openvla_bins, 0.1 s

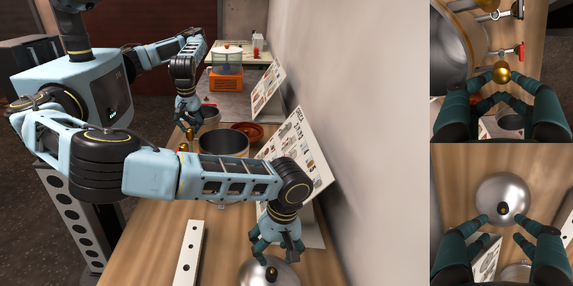R 137 253 547, 2 84 55, -100 6 -5, 41, tips 19 -29 131, 19 28 131, -19 29 131, -19 -29 131. L -84 -59 850, 5 76 64, -96 -14 24, 23, tips 19 19 130, 19 -19 131, -19 -4 125, -19 5 125. Base. Camera 634, -2 -84 -55

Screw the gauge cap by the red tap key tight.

128 128 128 128 128 128 93 128 128 128 128 128 128 128 128 128 128 128 128 128 128 128 128 128 128 18 128 128 128 128 128 128 128 128 128 128 128 128 128 128 128
